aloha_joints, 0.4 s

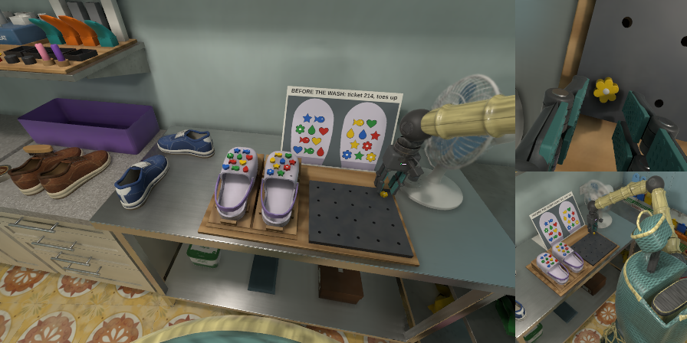R joints 124 24 36 95 -56 -55 31, 797 -156 59, 0 0 -100, -23 97 0, 35. Torso joints 659. Base. Camera 127 32 614, 68 29 -67, 39 -92 0
[2.163, 0.426, 0.629, 1.659, -0.970, -0.954, 0.544, 0.31, 0.659, 0.000, 0.000, 0.000]

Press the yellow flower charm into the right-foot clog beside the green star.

[2.148, 0.426, 0.627, 1.659, -0.983, -0.941, 0.552, 0.31, 0.659, 0.000, 0.000, 0.000]
